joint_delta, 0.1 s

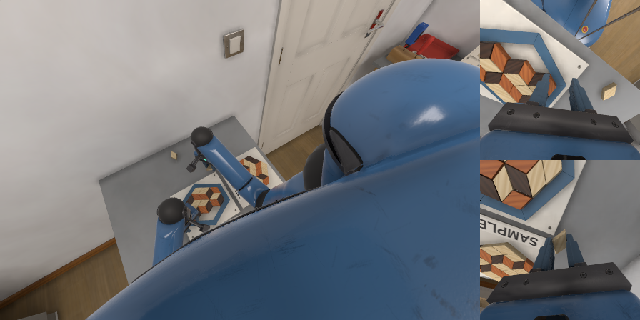R joints -12 5 105 0 -110 71, 454 -135 62, 1 0 -100, 85 52 0, 26. L joints -38 -14 124 0 -110 59, 285 54 56, 0 -1 -100, -36 93 -1, 40. Torso joints 702. Base. Camera 83 -36 809, 38 -26 -89, -57 -82 0

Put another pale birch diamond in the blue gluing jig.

R452447561503489557496 L547460531494508496500 B500500500
